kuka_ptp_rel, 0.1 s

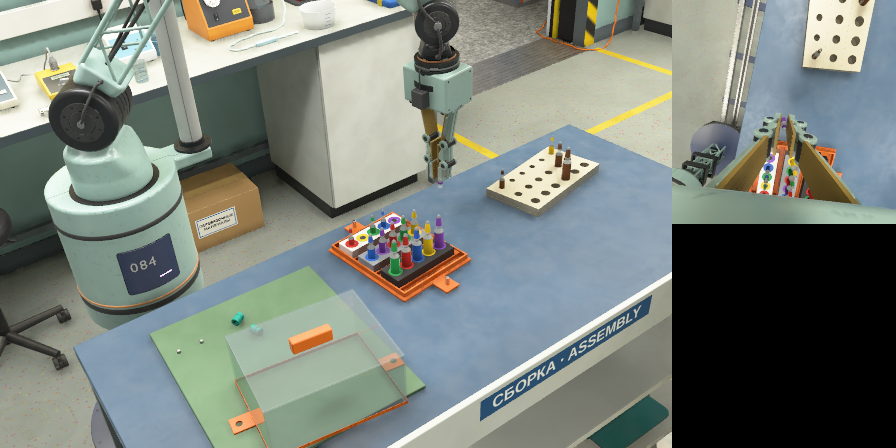R joints -56 36 111 1 32 -42, 426 597 117, 0 2 -100, 99 12 0, 11. Torso joints 146. Base. Camera 1498 -285 930, -72 41 -56, 54 83 -9

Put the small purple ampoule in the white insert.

PTP_REL {A1 0.71, A2 -1.04, A3 2.61, A4 -1.12, A5 -1.54, A6 0.53}
GRIP(8.2)
